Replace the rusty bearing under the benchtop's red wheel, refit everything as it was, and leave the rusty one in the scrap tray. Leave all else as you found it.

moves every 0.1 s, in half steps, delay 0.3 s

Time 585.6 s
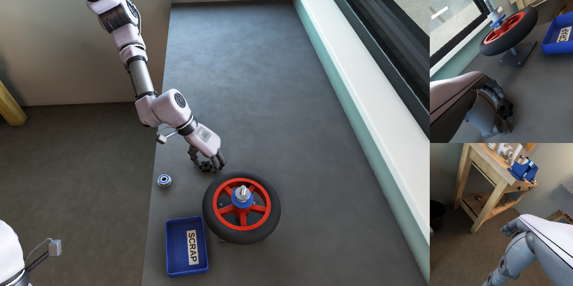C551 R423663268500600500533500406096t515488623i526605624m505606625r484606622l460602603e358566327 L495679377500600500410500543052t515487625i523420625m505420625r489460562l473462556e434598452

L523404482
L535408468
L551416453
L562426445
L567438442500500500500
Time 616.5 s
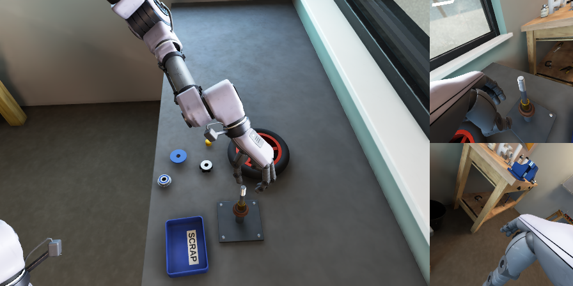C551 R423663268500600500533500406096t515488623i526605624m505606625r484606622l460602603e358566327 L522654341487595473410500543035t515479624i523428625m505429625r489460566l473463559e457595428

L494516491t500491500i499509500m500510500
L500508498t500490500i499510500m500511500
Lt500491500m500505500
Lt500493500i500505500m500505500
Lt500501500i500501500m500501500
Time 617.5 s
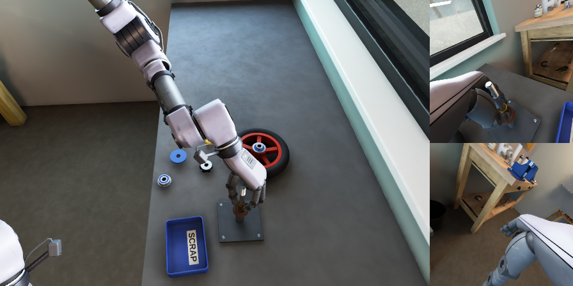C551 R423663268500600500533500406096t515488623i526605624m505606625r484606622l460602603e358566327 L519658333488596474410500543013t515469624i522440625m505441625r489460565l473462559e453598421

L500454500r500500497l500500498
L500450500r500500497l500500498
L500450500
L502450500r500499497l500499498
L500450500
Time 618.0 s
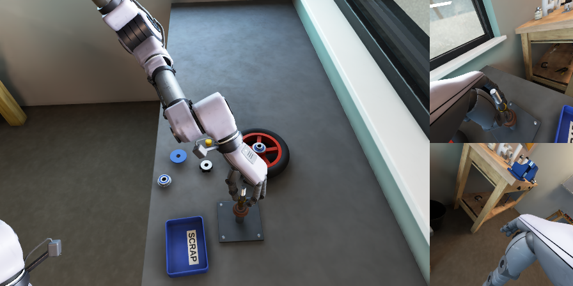C551 R423663268500600500533500406096t515488623i526605624m505606625r484606622l460602603e358566327 L519650333488596474410500543012t515468624i522441625m505441625r489460560l473462555e456596424

L500448500
L500450500r500499499l500499498
L502454500
L502458500
L500472500r500499499l500499499
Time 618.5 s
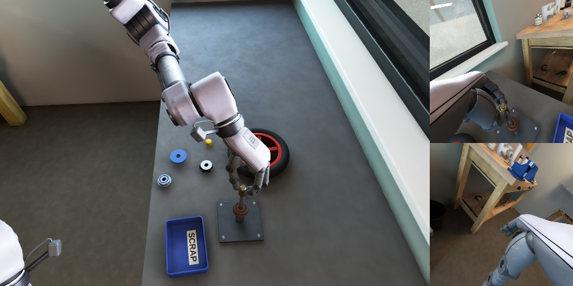C551 R423663268500600500533500406096t515488623i526605624m505606625r484606622l460602603e358566327 L519638333488596474410500543012t515468624i522441625m505441625r488459557l473461553e460593428

hold
L498498500
hold
hold
L509496515
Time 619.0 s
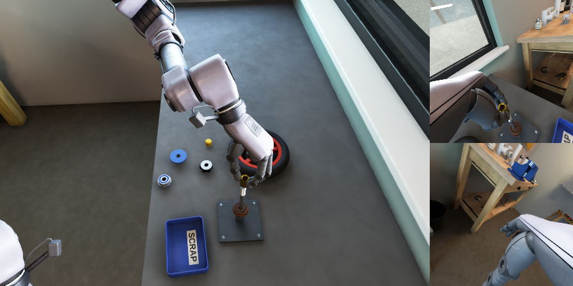C551 R423663268500600500533500406096t515488623i526605624m505606625r484606622l460602603e358566327 L519630333488596474410500543012t515468624i522441625m505441625r488457556l472460550e464590430

L513496530
L510504545
L492520548
L467548546
L444570538502500498500
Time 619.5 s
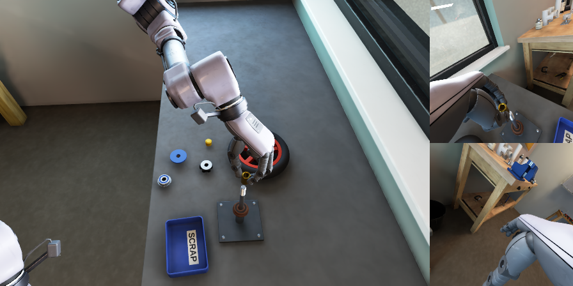C551 R424663268500600500533500406096t515488623i526605624m505606625r484606622l460602603e358566327 L520629337488596474410500543012t515468624i522441625m505441625r488457556l472460550e467586436

L428584531
L424586527502500498500
L429586526502500498500
L433588524502500498500
L441596520502500498500
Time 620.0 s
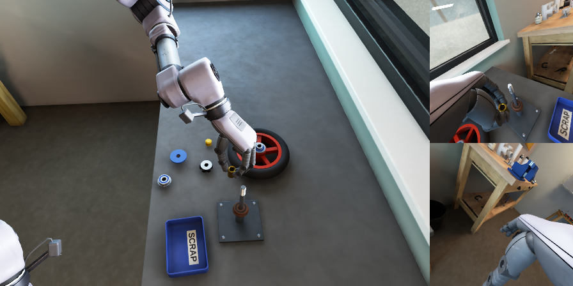C551 R423663268500600500533500406096t515488623i526605624m505606625r484606622l460602603e358566327 L511642346489596474410501543012t515468624i522441625m505441625r488457556l472460550e459589444

L450598517502500498500
L469590511
L487576504t501495499i500503499
L500550500t500498500i500501500m500501500
L502526500t500501500i500499500m500499500
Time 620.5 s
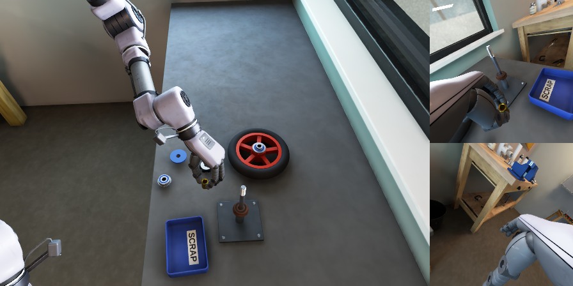C551 R423663268500600500533500406096t515488623i526605624m505606625r484606622l460602603e358566327 L495666352491597476410502543012t515468624i522441625m505441625r488457556l472460550e438600444

hold
Li500499500m500499500
Lt500501500i500499500m500499500
L500500500t500503500i500497500m500497500
Lt500507500i501492500m500492500r500501503l500501503
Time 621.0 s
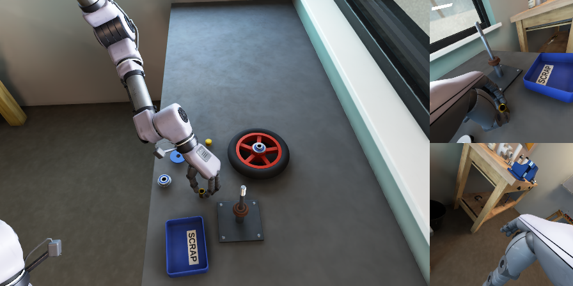C551 R423663268500600500533500406096t515488623i526605624m505606625r484606622l460602603e358566327 L493678353491597476410502543015t515470624i522440625m505440626r488457556l472460550e433603439

Lt500509500i501490500m500489499r500502506l500501504
L500490500t500506500r500503507l500501504
L500474500m500495500r500501506l500501505
L508454501r500500504l500501504
L518436499r500500503l500501504
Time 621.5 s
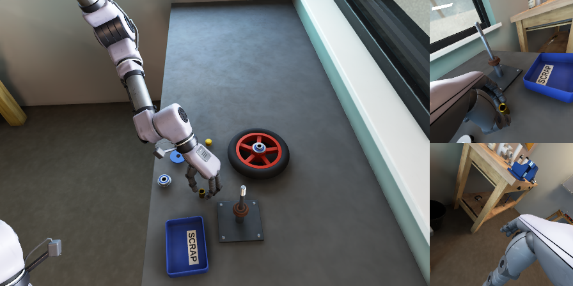C551 R423663268500600500533500406096t515488623i526605624m505606625r484606622l460602603e358566327 L493678353491597476410502543028t515476624i522432625m505433625r488459559l472461553e433603439

L546438496498500502500t500503500i500496500m500497500
L578448493496500503500t500507500i501493500m500493500r500500501
L602462491495500505500i501493500
L611472487495500505500
L597482475495500505500
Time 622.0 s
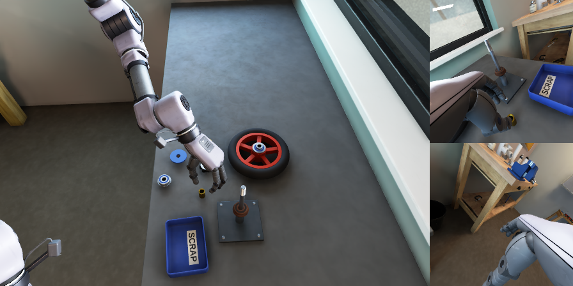C551 R423663268500600500533500406096t515488623i526605624m505606625r484606622l460602603e358566327 L499665352490596475410502543039t515480624i523426625m505426625r489460566l473462559e444598444

L574490459494500503500
L535500443496500503500
L499508433
L479516437
L477522449t500499500m500501500
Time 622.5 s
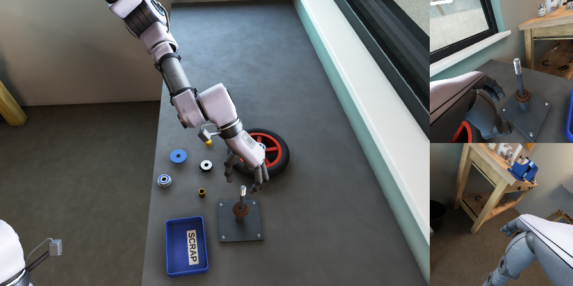C551 R424663268500600500533500406096t515488623i526605624m505606625r484606622l460602603e358566327 L522659346486594470410500543050t515486624i523421625m505421625r489460566l473462559e457594431

L487526472t500496501i500504500m500504500
L494526487t500492501i499507500m500507500
L498520498t500490500i499510500m500510500
L498512500t500489500i499511500m500511500
Lt500502500i499511500m500511500
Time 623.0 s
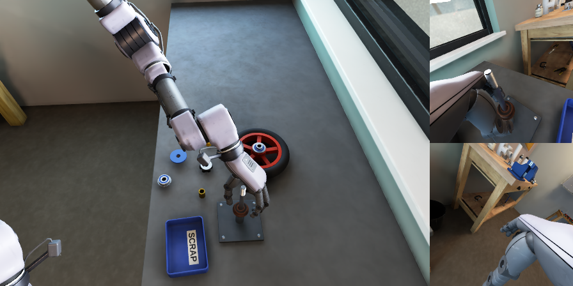C551 R423663268500600500533500406096t515488623i526605624m505606625r484606622l460602603e358566327 L519663333486594471410500543048t515485624i523421625m505422625r489460566l473462559e453598419

Lt501494499i500502499m500501499
Lt502482495i500506498m500503497r500500497l500500498
Lt504469490i499511496m500507495
Lt503470490i499514496m500509496r500500497l500500497
L504490499502500498500t504472490i499518495m500511496r500500497
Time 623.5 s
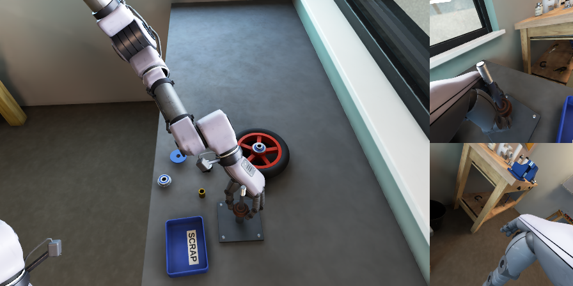C551 R424663268500600500533500406096t515488623i526605624m505606625r484606622l460602603e358566327 L519666333486594470410500543030t514478625i522431626m505435625r489460566l473462559e452599418

L504478499504500497500r500500497l500500498
L506468497506500497500r500500497l500500498
L506460497508500497500i498519495r500499497l500500498
L505456495513500494500
L503448495517500491500r500499498l500499498
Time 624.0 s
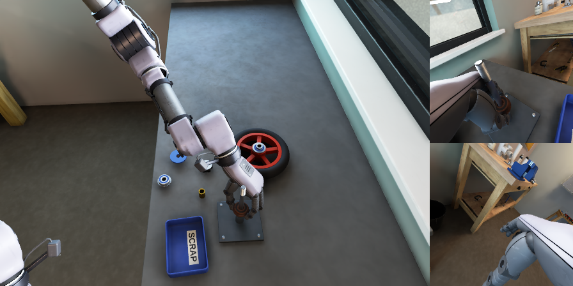C551 R423663268500600500533500406096t515488623i526605624m505606625r484606622l460602603e358566327 L518666333487595472410500543024t514472623i523430625m505436624r489460561l473462556e451599418

L503444493522500488500
L503442493526502485500t504474491i499517495r500499498l500499498
L503454491526502487500t502487497i499508498m500504498r500500499l500501500
L503462493523500490500t499500500i500499500m500501500r500500501l500501501
L503472493515500491500t500501500m500499500
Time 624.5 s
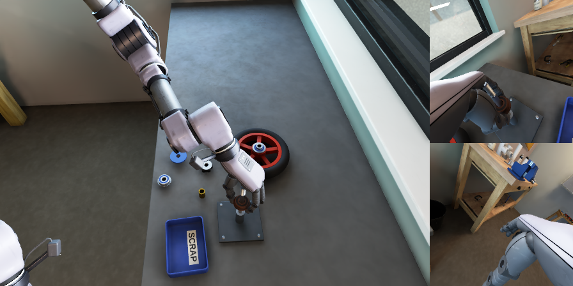C551 R423663269500600500533500406096t515488623i526605624m505606625r484606622l460602603e358566327 L518655333493599487410500543022t514472623i522432625m505438623r488459557l473461553e451599416

L503480495i500498500
L504486497t501499499m500500499
L504486497500500500500t501499499i500498500m500500498
L504482497t501502499i500495500m500496498r500501501l500500501
L502478498t501506500i501491500m500490499r500501504l500500503
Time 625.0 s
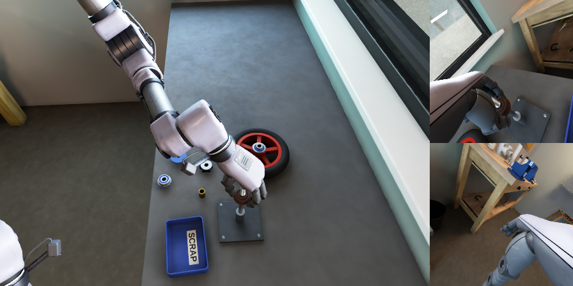C551 R423663269500600500533500406096t515488623i526605624m505606625r484606622l460602603e358566327 L518650333500600500410500543029t513476624i523429626m505435625r488458558l473462553e450599412

L502480498t501507500i501492500m500490499r500501505l500500504
L498490500i500497500m500492501r500501506l500500504
L498494502t500502501i500501500m500498501l500500503
Lt500499501i500502500
L500498502r500500501
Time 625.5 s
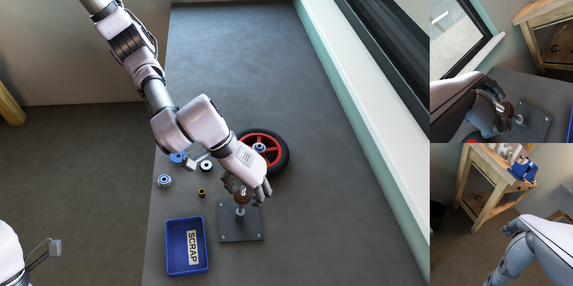C551 R423663268500600500533500406096t515488623i526605624m505606625r484606622l460602603e358566327 L519645332500600500410500543048t515484624i523420626m505422624r489460562l473462557e452598412

hold
hold
L500502500
L500508500500500498500
L498512500499500494500
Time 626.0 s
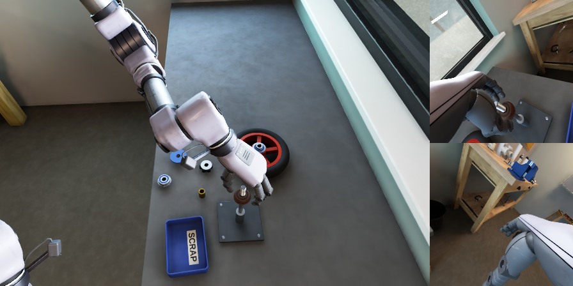C551 R423663268500600500533500406096t515488623i526605624m505606625r484606622l460602603e358566327 L519645333500600500410500543047t515484625i523422626m505422625r489460566l473462559e452598413

L496516501499500494500
L496516501499500494500
L500510500
L502504500
hold
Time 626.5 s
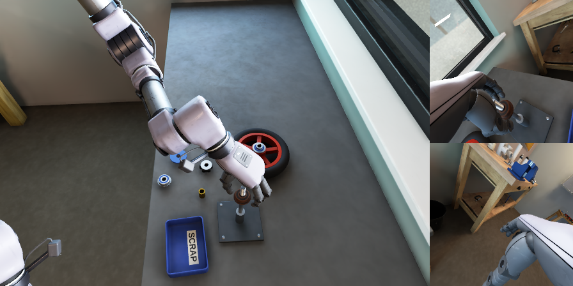C551 R423663268500600500533500406096t515488623i526605624m505606625r484606622l460602603e358566327 L518647333503600499410503543047t515484625i523422626m505422625r489460566l473462559e450599413

hold
Lt500498500i500502500m500502500
Lt500495500i499506500m500505500
Lt500491500i499509500m500508500
Lt500495500i499506500m500510500
Lt500501500i499506500m500505500
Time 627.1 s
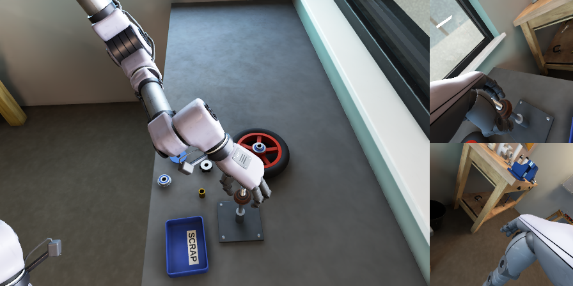C551 R423663268500600500533500406096t515488623i526605624m505606625r484606622l460602603e358566327 L518648333504600499410504543043t515482625i523424626m505424625r489460566l473462559e449600413

L500500500t501493498i500504499m500502499
Lt502480495i499509498m500506497r500499498l500500499
Lt503468490i499513496m500511495r500500497l500500497
Lt503467489i499516495m500514495r500500497
Li499517495r500500497
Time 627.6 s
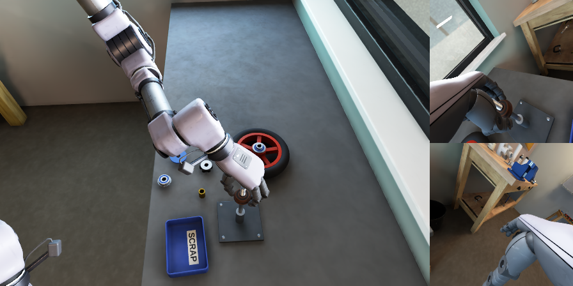C551 R423663268500600500533500406096t515488623i526605624m505606625r484606622l460602603e358566327 L519648333504600499410504543035t515480625i523430626m505430625r489460566l473462559e449600413

Lr500500497l500500498
Lm500514495r500500497l500500498
Lr500499497l500500498
Lr500499497l500499498
hold
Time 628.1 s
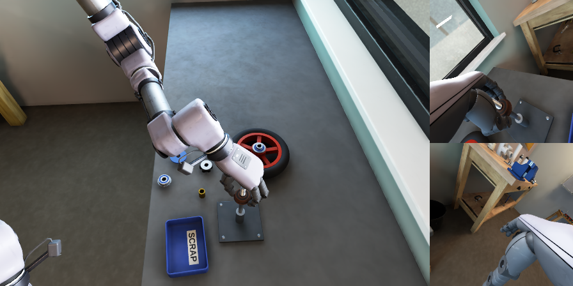C551 R423663268500600500533500406096t515488623i526605624m505606625r484606622l460602603e358566327 L518648333504600499410504543032t514477624i523430625m505430625r489460560l473462555e449600413

hold
L502498498r500499499l500499498
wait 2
L502498500r500499499l500499499
hold
L502494500500500502500
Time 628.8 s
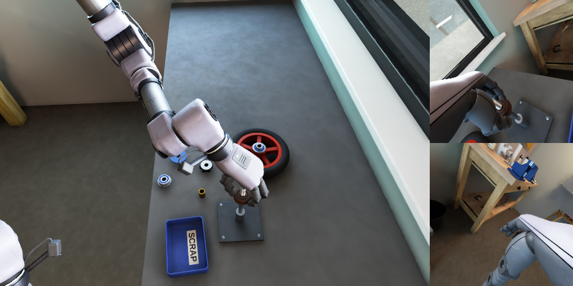C551 R423663268500600500533500406096t515488623i526605624m505606625r484606622l460602603e358566327 L518648333504600499410504543032t514478624i523430625m505430625r488457556l472460551e449600412

L504488499501500506500
L504476499501500506500
L504464497501500504500
L502456498
L502450498
L502452500
L504458499
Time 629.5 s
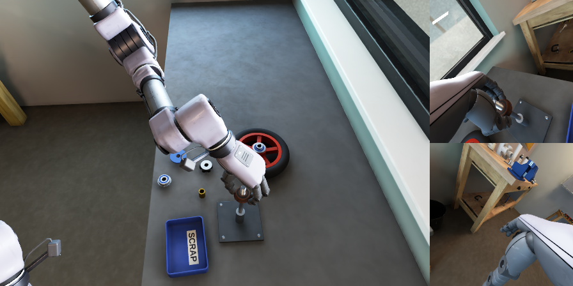C551 R423663268500600500533500406096t515488623i526605624m505606625r484606622l460602603e358566327 L518645333500600500410500543032t514477624i523430625m505430625r488457556l472460551e451599412

L502464498
L502466498
L504464499
L504462499t504472490i499516495m500517493
L502466498t504476492i499514496
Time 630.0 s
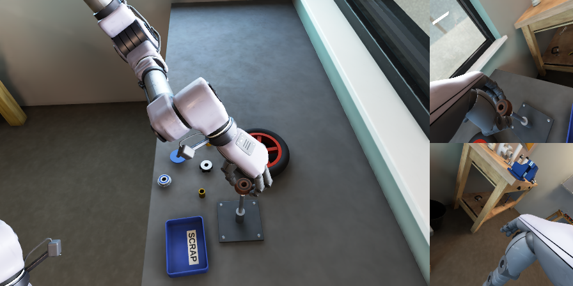C551 R423663268500600500533500406096t515488623i526605624m505606625r484606622l460602603e358566327 L518636333500600500410500543032t514477624i523430625m505430625r488457556l472460551e454597414

L498496500t498518507i501490504m500492505r500503510l501503509
Lm500489505
Lm500490504
hold
Lt500502500m500499501
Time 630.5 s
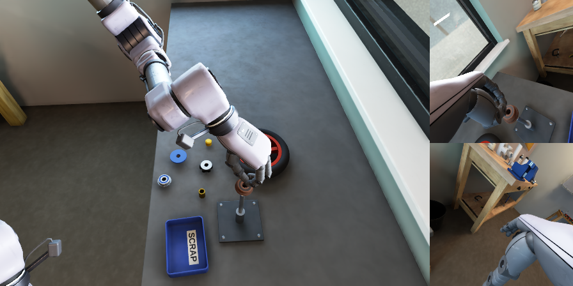C551 R423663268500600500533500406096t515488623i526605624m505606625r484606622l460602603e358566327 L519629332500600500410500543006t516461621i522439624m505440623r489460561l473462555e457596414

L500500500500500502500t500502500i500498500m500498501
L502500498503500506500t500505500i500495500m500495501
R500500500 L506500497506500509500t500508500i501492500m500492500
L506500497508500513500t500511500i501490500m500490500
L508500497511500516500i501492500m500492500
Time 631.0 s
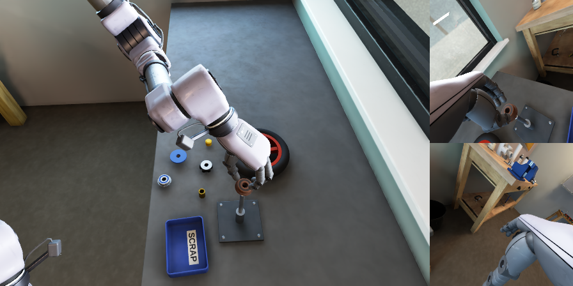C551 R423663268500600500533500406096t515488623i526605624m505606625r484606622l460602603e358566327 L518629332500600500410500543023t515472624i522434626m505434625r489460566l473463559e457596414

L507500495511500516500
L505502495509500515500
L502508500
L498514502
L496516503
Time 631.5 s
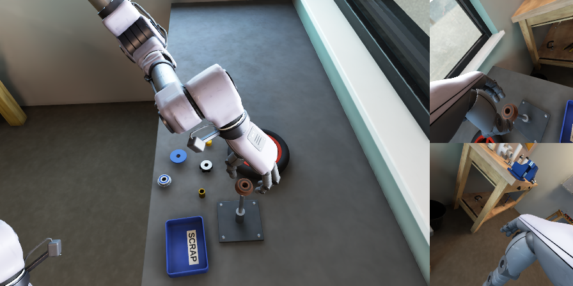C551 R423663268500600500533500406096t515488623i526605624m505606625r484606622l460602603e358566327 L520630332488599507411486543047t514484624i523422626m505422626r489460566l473463559e460593407

L498512500
L500506500
L500502500
hold
hold
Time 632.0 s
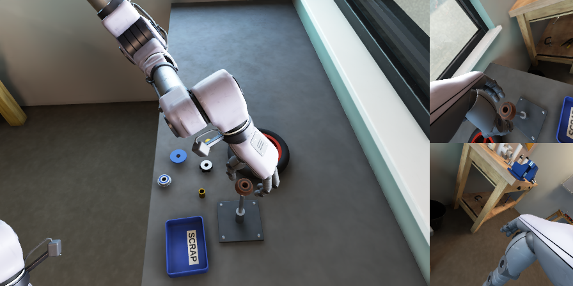C551 R423663268500600500533500406096t515488623i526605624m505606625r484606622l460602603e358566327 L519633332485598509411482542047t514484624i523422626m505422626r489460566l473463559e460593406

hold
hold
hold
L498500500
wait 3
L498508500
L498516502
L496520503502500500500
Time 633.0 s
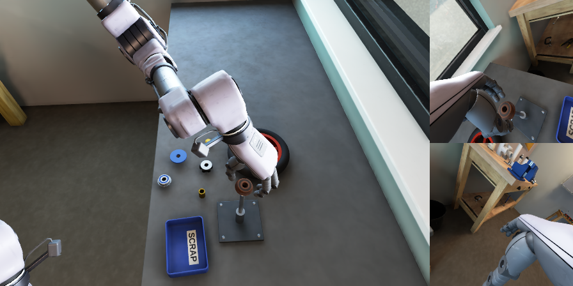C551 R423663268500600500533500406096t515488623i526605624m505606625r484606622l460602603e358566327 L519633332485598509411482542047t514484624i523422626m505422626r489460566l473463559e460593406

L498518502
L498512500
hold
hold
Lt501497500i500502500m500502500
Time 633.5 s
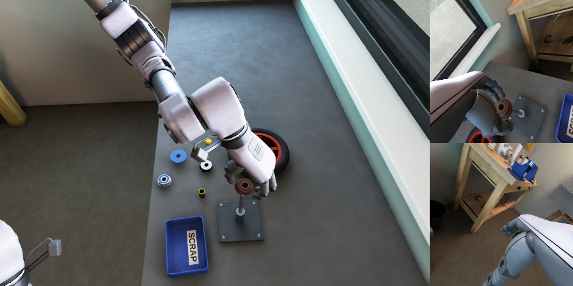C551 R423663268500600500533500406096t515488623i526605624m505606625r484606622l460602603e358566327 L519637333485598510411482542047t514484624i523422626m505422626r489460566l473463559e458594406

Lt501493500i499506500m500506500
Lt500490500i499509500m500509500
Lt500495500i499506500m500506500
Lt500501500i500501500
L500502500t501489498i500506499m500506498r500500499l500500499
Lt502477494i499512497m500511496r500500497l500500497
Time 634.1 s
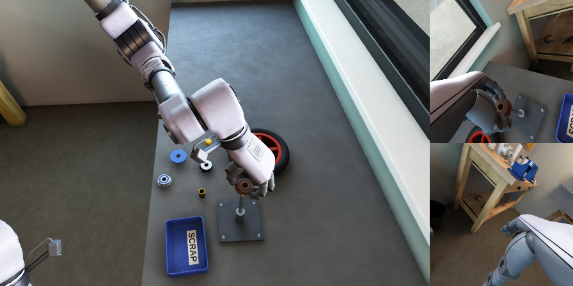C551 R423663268500600500533500406096t515488623i526605624m505606625r484606622l460602603e358566327 L518637333485598510411482542035t515478625i523427626m505428626r489460566l473463559e458594406

Lt503468489i499516495m500515494
Lr500500497l500500497
Lt503469490i499517496m500516495r500500497l500500498
Lt503471490m500512495l500500498
Lm500509497r500500497l500500498
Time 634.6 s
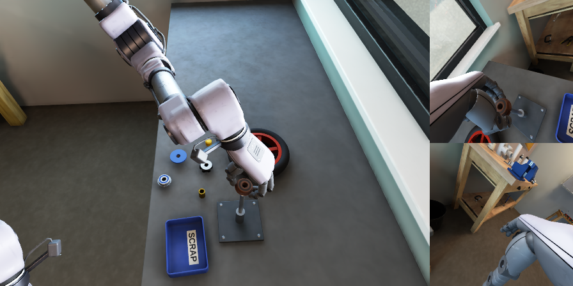C551 R423663269500600500533500406096t515488623i526605624m505606625r484606622l460602603e358566327 L518638333484598510411481542028t515475624i522431625m505432624r489460563l473463556e458594406

hold
Lt502478493i499510497m500506498l500500499
L504494499t501493498i500503499m500502499r500500501
L502498500t500501500i500499500m500500499l500500501
L500500500m500499500
hold
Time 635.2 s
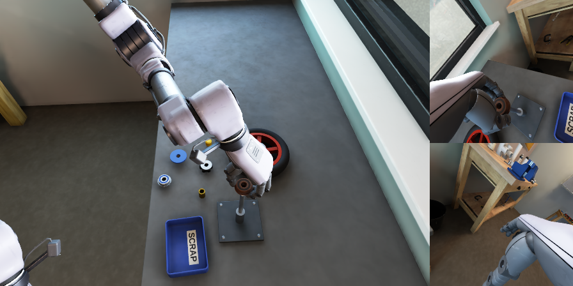C551 R423663268500600500533500406096t515488623i526605624m505606625r484606622l460602603e358566327 L518638333484598510411481542025t515474624i522432625m505435624r489460559l473463554e458594406

L502500500500500500500t500500499i500499500m500499500
Lt500502500i500497500m500497500
L504500499497500494500t500507500i501493500m500492500r500500502l500500502
L502498500492500489500t500509500i501492500m500490501r500500504l500500503
L498498502489500486500t501508500r500500505l500500504
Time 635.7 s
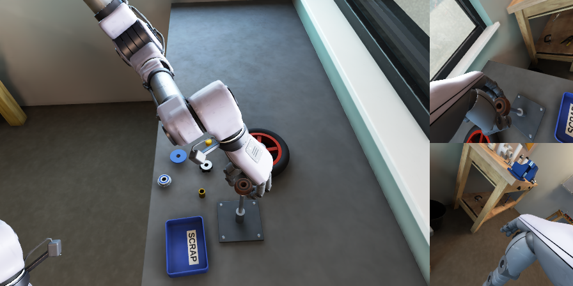C551 R423663268500600500533500406096t515488623i526605624m505606625r484606622l460602603e358566327 L518638333485598510411482542030t515477624i523430625m505433624r489460560l473463555e458594406

L496496503489500484500t500503500m500496501
L496494503491500485500t500499500r500500502
L498494500492500489500
L500496500495498493500m500499500
hold
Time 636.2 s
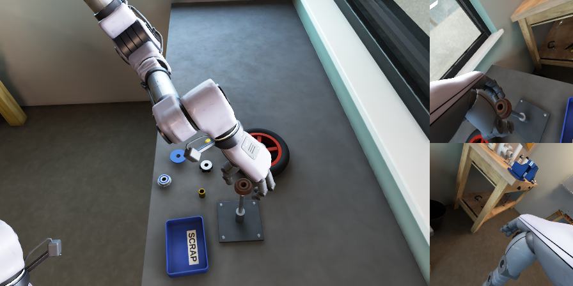C551 R423663268500600500533500406096t515488623i526605624m505606625r484606622l460602603e358566327 L518637333496600503410495543049t515486624i523422625m505423625r489460565l473463559e455597412

hold
hold
hold
L500500500503500493500
L498500500506502489500t500498500i500501500m500502500
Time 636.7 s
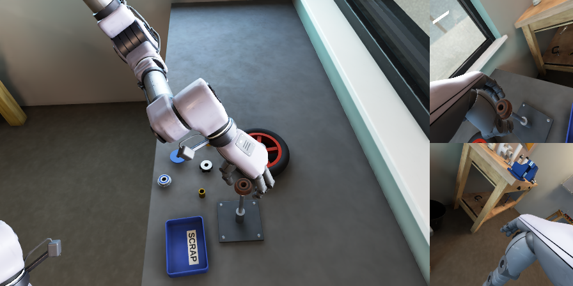C551 R423663268500600500533500406096t515488623i526605624m505606625r484606622l460602603e358566327 L518637333500600500409500542048t515485624i523422625m505422625r489460566l473463559e454597413

L496500499507502491500t500495500i500505500m500505500
Lt500492500i499508500m500508500
L502500500t500490500i499510500m500510500
Lt500497500i500501500m500502500
Lt502482496i500507498m500507497r500499498l500499499
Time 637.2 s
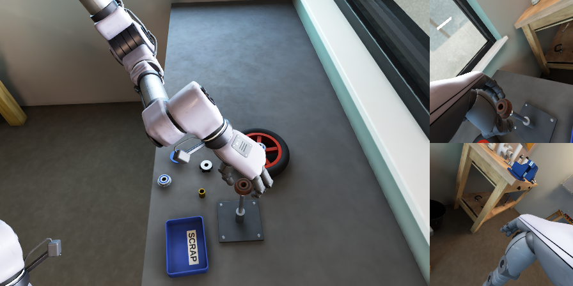C551 R423663268500600500533500406096t515488623i526605624m505606625r484606622l460602603e358566327 L518637333506600503410503543042t515482624i523425625m505425625r489460566l473463559e452598412

Lt503466489i499514496m500513494r500500497l500500497
Lt504461485i499518495m500517493r500500497
Lt504462485r500500497l500500498
Lt505460483i498521494m500520492r500500497l500500498
Lr500500497l500500498
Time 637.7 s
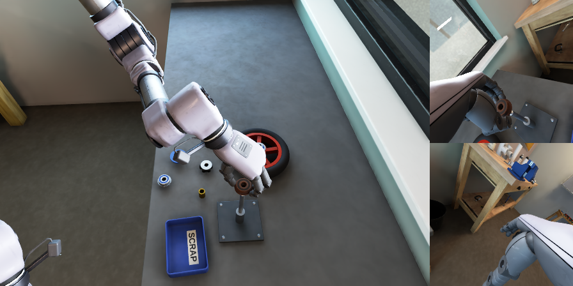C551 R423663268500600500533500406096t515488623i526605624m505606625r484606622l460602603e358566327 L518637333506600504410503543032t515477624i523429625m505429625r489460563l473462557e452598412

Lr500499497l500500498
hold
Lr500499498l500499498
L502498502497500505500
L504496501493500509500t505461484m500519493r500499498l500499498
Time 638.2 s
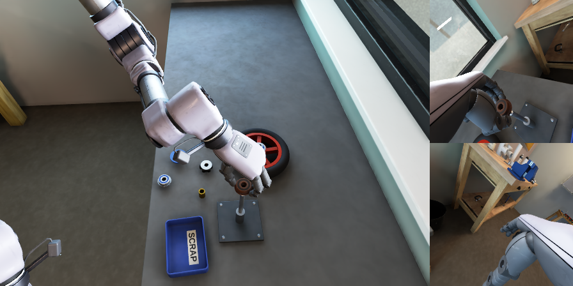C551 R423663268500600500533500406096t515488623i526605624m505606625r484606622l460602603e358566327 L518637333505600504410503543032t515476624i523429625m505430625r488459558l473462554e452598412

L504492501493500509500
L502490502
L502486500t504463485i498519494m500518493r500499499l500499499
L502484500t504465487i499518495
Lt504467488m500517494
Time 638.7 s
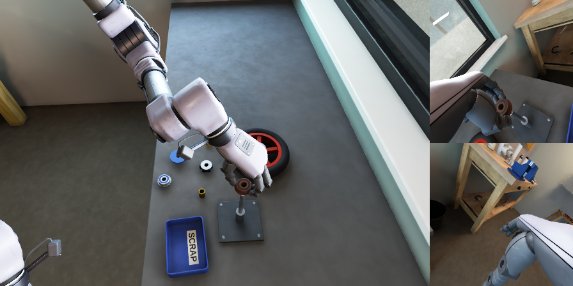C551 R423663268500600500533500406096t515488623i526605624m505606625r484606622l460602603e358566327 L518636333500600500410500543032t515476624i523429625m505429625r488458556l473461551e454597414

Lt504471489i499517495l500499500
Lt503472490i499516495m500515494
Lt503474491i499516496m500514495
L504490499500500502500t502475491i499515496
L504492499501500506500t502475492i499514496m500513495
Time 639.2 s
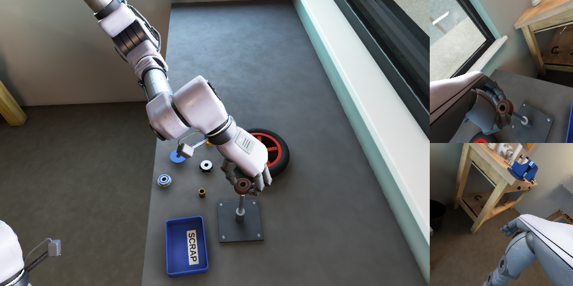C551 R423663268500600500533500406096t515488623i526605624m505606625r484606622l460602603e358566327 L518636333500600500410500543029t515474624i523429625m505430625r488457555l472460551e454597414

L506492497502500512500t502476492
L506492497504500513500
L506492497505500515500
L506492499504500513500t503471490i499516496m500515495
L506492499504500511500t503469489i499517496m500516494
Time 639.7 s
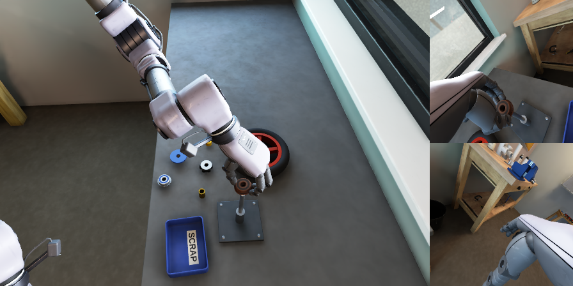C551 R423663269500600500533500406096t515488623i526605624m505606625r484606622l460602603e358566327 L518636333495600501410495543030t515475624i523430625m505430625r488457555l472460551e456596413

Lt503469488i499517495
Lt503470489
L504492497t503472490i499516495m500515494
hold
Lt503473491i499515496
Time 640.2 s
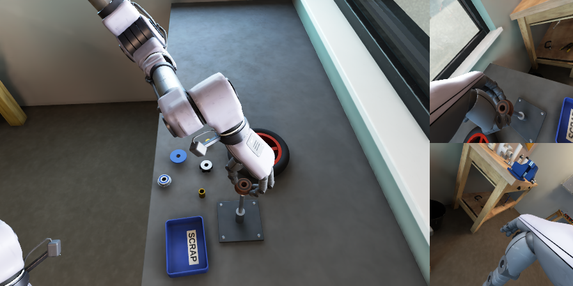C551 R423663268500600500533500406096t515488623i526605624m505606625r484606622l460602603e358566327 L519635333486599504411486543029t515474624i523430625m505430625r488457555l472460551e459594410

Lm500514495
L502492500t503474491
L500492500i499514496m500513495
Lt503475491
hold
Lt503474491i499515496m500514495
Lt503473490m500515494
L502494500
L500498500
L500502502
L498506502498500498500
L498508502
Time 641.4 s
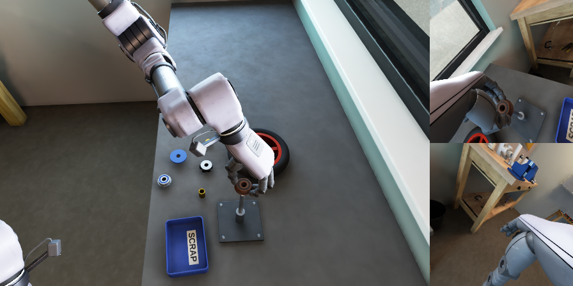C551 R423663268500600500533500406096t515488623i526605624m505606625r484606622l460602603e358566327 L519636333486599504411486543029t515474624i523429625m505430625r488457555l472460551e459594410

L498510502t504471490i499516496
L498510502t504470489i499516495m500515494
Lt504469488i499516495
hold
Lt504468488i499516495m500515494
